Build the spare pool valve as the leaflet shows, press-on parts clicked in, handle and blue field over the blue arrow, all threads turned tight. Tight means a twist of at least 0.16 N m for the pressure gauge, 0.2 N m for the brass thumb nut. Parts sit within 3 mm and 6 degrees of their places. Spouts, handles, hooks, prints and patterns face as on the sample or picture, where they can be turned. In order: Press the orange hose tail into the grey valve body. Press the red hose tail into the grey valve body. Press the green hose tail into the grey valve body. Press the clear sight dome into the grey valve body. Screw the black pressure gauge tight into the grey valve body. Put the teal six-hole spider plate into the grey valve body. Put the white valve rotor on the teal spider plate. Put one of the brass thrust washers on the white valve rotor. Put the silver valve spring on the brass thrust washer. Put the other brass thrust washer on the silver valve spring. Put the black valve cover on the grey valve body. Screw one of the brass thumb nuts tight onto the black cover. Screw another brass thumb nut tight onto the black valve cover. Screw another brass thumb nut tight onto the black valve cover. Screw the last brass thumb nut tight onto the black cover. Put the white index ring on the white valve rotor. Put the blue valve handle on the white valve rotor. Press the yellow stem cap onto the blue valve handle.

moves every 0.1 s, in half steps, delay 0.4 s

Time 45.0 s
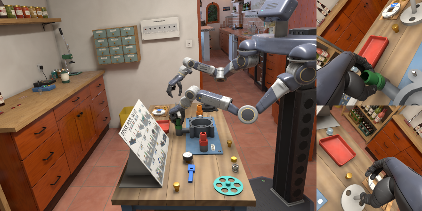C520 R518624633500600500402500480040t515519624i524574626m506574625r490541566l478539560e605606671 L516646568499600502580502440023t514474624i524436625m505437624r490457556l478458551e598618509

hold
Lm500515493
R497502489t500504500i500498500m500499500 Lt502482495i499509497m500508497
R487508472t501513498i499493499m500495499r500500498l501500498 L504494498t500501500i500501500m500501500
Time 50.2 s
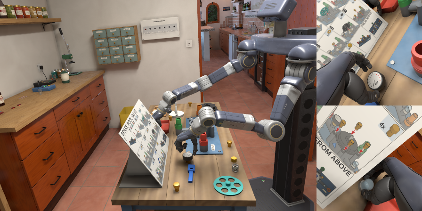C520 R479660566500600500401500485020t515529625i524563625m506564626r490540564l478539558e566605621 L521652494499600500581501442056t515489624i523418625m506418625r490460566l479461560e614626481

Rr500500497l500500498
R501494501t501516496m500491497l500500498
R501474501r500501497l500500498
R503446500499498501500t501517495l500501498
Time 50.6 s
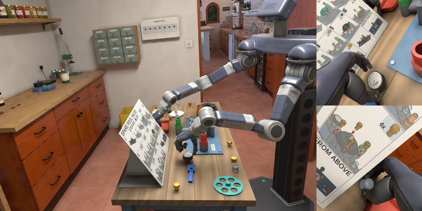C520 R479660566500600500401500485020t515529624i524564625m506564625r490540561l479540554e566605621 L521652494499600500581501442056t515489624i523418625m506418625r490460566l479461560e614626481

R507414501499492501500i498492498m499491496e487468521
R516394506500486500500t502518495m499490496r499501499e486460531
R546404520500478500500t502519494i498491497l500501499e505480555
R583432534500474500500t502520494m500489496r499501499e528506576
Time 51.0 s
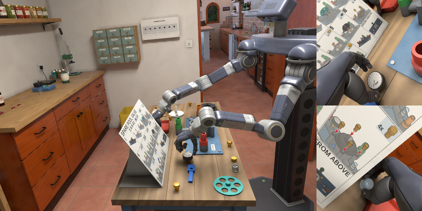C520 R479657566500600500401500485020t515529624i524564625m506564626r491541558l479540552e566604623 L521652494499600500581501442056t515489624i523418625m506418625r490460566l479461560e614626481

R607464545501472499500i499490497r500502499e547524585
R617490549500470497500e561536584
R620502548500470497500e571540577
R622502547500472497500e578538569
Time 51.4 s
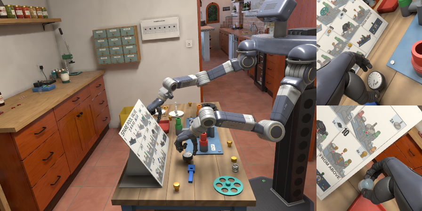C520 R486637569499600500404499472019t516529624i523564625m506564626r490542556l478541551e567600636 L521652494499600501581501442056t515489624i523418625m506418625r490460566l479461560e614626481

R620502546501472499500e583534563
R620502546501470499500e590532556
R622502547500470497500e595528550
R619504547500472497500e602526542
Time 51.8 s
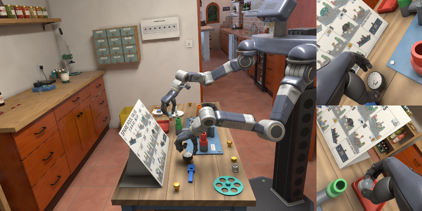C520 R511634580499600500412499452019t516529624i524563625m506563626r490543556l478542550e583608653 L521652494499600500581501442056t515489624i523418625m506418625r490460566l479461560e614626481

R614512546500474497500e609526531
R603522538500478497500e610526518
R564536522499486499500
R524544506
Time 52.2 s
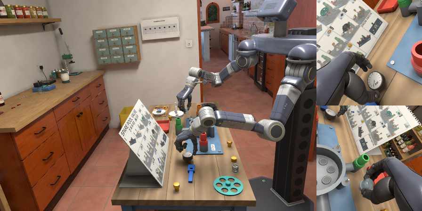C520 R537634591499600500424499435019t516529624i524563625m506563626r490543556l478542550e605615665 L521652494499600500581501442056t515489624i523418625m506418625r490460566l479461560e614626481

R506530500
R500510500501500499500
hold
hold
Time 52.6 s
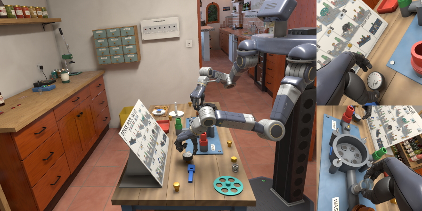C520 R554640597499600500434499425019t516529624i524563625m506563626r490543556l478542550e624620666 L522652495499600500581501442056t515489624i523418625m506418625r490460566l479461560e613626481

R503500500500500503500t502524491i498489496m500488494
R503502500502500504500t503532487i497485495m499484493l500500501
R503508500t503533486i497484494m499483492
R503514500501500501500t503533486
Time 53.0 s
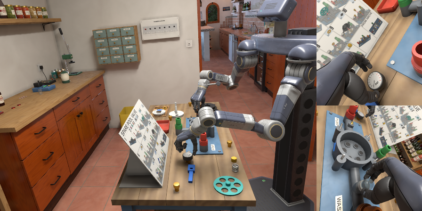C520 R554643598500600500434500425019t516529624i524563625m506563626r490543556l478542550e624621666 L521652494499600500581501442056t515489624i523418625m506418625r490460566l479461560e613626481

R503516500i498483494
R503514500
R501518501
R503524500
